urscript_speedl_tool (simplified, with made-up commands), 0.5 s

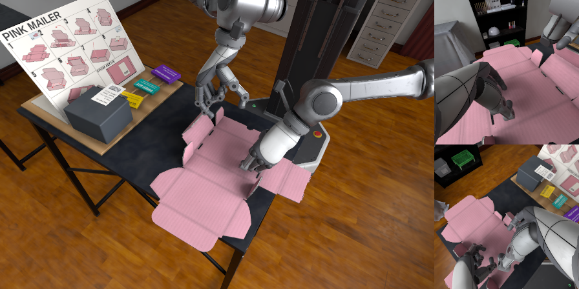R 51 435 460, 43 81 -40, -86 50 9, 41, tips 13 12 129, 16 92 130, 6 47 80, -11 44 71. L 116 557 412, -33 90 28, 52 -8 85, 15, tips 16 -28 122, 17 -73 124, 7 -47 80, -11 -43 71. Base. Camera 1308, 5 78 63, 100 -7 0

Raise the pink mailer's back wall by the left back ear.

right: speedl(in_tool([-0.034, -0.026, -0.030, 0.25, -0.39, -0.87]), a=5)
right: rq_move(93)
right: set_thumb([-0.005, -0.025, 0.005])
right: set_index([0.000, 0.030, 0.006])
right: set_middle([0.000, 0.000, 0.000])
right: set_ring([0.000, 0.000, 0.000])
left: speedl(in_tool([-0.003, -0.068, -0.120, 0.09, 0.01, -0.87]), a=5)
left: rq_move(215)
left: set_thumb([0.000, 0.000, 0.000])
left: set_index([0.000, 0.000, 0.000])
left: set_middle([0.000, 0.000, 0.000])
left: set_ring([0.000, 0.000, 0.000])
set_base([0.000, 0.000, 0.000])
